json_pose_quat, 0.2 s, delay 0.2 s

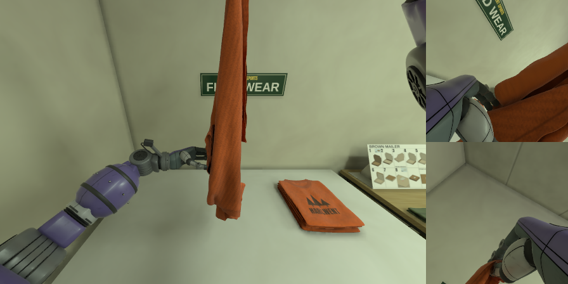R 517 -64 1722, 87 15 -47, 46 8 88, 0, tips 14 39 125, 21 49 125, 5 48 126, -12 47 122. L 523 11 1222, -42 -91 -7, -91 42 0, 70, tips 15 -4 124, 21 -89 125, 4 -89 125, -13 -90 122. Base. Head 0 23. Camera 103 0 1466, 92 0 -39, 0 -100 0
{"right": {"position": [0.517, -0.064, 1.722], "rotation": [0.331, 0.552, 0.657, 0.394], "gripper": 0.000, "thumb": [0.014, 0.039, 0.125], "index": [0.021, 0.049, 0.125], "middle": [0.005, 0.048, 0.126], "ring": [-0.012, 0.047, 0.122]}, "left": {"position": [0.523, 0.011, 1.222], "rotation": [0.574, 0.395, -0.617, 0.366], "gripper": 0.070, "thumb": [0.015, -0.004, 0.124], "index": [0.021, -0.089, 0.125], "middle": [0.004, -0.089, 0.125], "ring": [-0.013, -0.090, 0.122]}, "base": [0.000, 0.000, 0.000], "head": [-0.002, 0.398]}

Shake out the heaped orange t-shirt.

{"right": {"position": [0.517, -0.064, 1.723], "thumb": [0.021, 0.080, 0.102], "index": [0.018, 0.024, 0.112], "middle": [0.005, 0.034, 0.119]}, "left": {"position": [0.520, 0.004, 1.222], "rotation": [0.574, 0.395, -0.617, 0.367]}}
